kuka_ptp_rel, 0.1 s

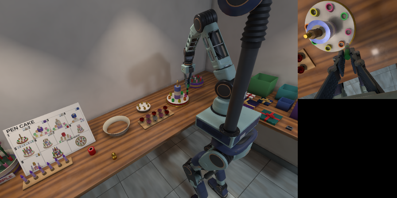R joints -4 26 -28 112 17 45 -24, 449 -152 176, 0 -1 -100, -17 -99 1, 15. Torso joints 375. Base. Camera -317 709 773, 73 -44 -53, -57 -82 -11

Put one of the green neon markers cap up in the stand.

PTP_REL {A1 -2.65, A2 -0.05, A3 0.43, A4 -0.31, A5 -0.40, A6 0.23, A7 3.38}
GRIP(6.7)
